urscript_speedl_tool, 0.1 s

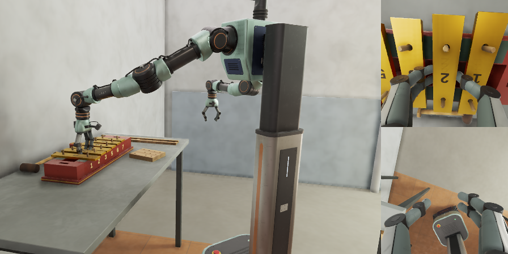R 148 342 1967, 0 99 14, 98 -3 18, 51, tips 0 -35 146, 12 33 146, -12 33 147. L -470 376 1261, -3 100 3, -21 3 -98, 38, tips 0 28 145, 12 -27 146, -12 -27 147. Base. Camera 1222, 0 20 98, 100 -2 0

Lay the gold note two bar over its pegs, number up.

speedl(in_tool([0.000, 0.000, 0.000, 0.00, 0.00, 0.00]), a=5) # right
rq_move(151) # right
set_thumb([0.000, 0.000, 0.000]) # right
set_index([0.000, 0.000, 0.000]) # right
set_middle([0.000, 0.000, 0.000]) # right
speedl(in_tool([0.008, -0.003, 0.005, 0.00, 0.00, 0.00]), a=5) # left
rq_move(208) # left
set_thumb([0.000, 0.000, 0.000]) # left
set_index([0.000, 0.000, 0.000]) # left
set_middle([0.000, 0.000, 0.000]) # left
set_base([0.000, 0.000, 0.00])
